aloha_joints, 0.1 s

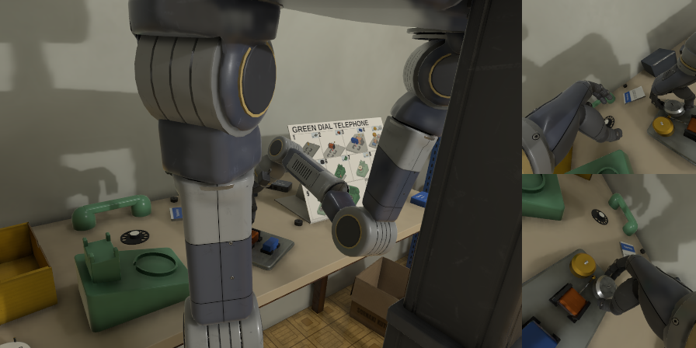R joints -43 18 50 88 13 -75 -48, 498 -107 35, 0 -1 -100, 78 63 -1, 46, tips 15 17 124, 23 78 125, 6 77 125, -10 42 56, -22 42 51. L joints -65 5 40 118 -13 -65 16, 471 40 182, 33 -14 -93, -93 13 -35, 63, tips 15 -8 125, 24 -86 126, 6 -85 126, -10 -40 66, -21 -39 60. Torso joints 641. Base. Camera -216 374 489, 74 -57 -34, -60 -80 5
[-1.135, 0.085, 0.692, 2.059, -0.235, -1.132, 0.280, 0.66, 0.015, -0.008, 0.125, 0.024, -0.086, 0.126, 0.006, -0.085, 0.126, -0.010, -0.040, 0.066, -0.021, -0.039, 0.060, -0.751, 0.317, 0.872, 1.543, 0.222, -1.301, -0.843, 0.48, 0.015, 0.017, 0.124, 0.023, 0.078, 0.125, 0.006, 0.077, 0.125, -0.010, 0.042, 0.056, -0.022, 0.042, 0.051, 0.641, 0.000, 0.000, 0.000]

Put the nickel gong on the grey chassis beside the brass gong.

[-1.135, 0.085, 0.692, 2.059, -0.235, -1.132, 0.281, 0.66, 0.015, -0.008, 0.125, 0.024, -0.086, 0.126, 0.006, -0.085, 0.126, -0.010, -0.040, 0.066, -0.022, -0.039, 0.059, -0.753, 0.312, 0.872, 1.539, 0.226, -1.292, -0.843, 0.32, 0.017, 0.035, 0.121, 0.022, 0.068, 0.124, 0.006, 0.069, 0.124, -0.010, 0.042, 0.056, -0.021, 0.041, 0.052, 0.641, 0.000, 0.000, 0.000]
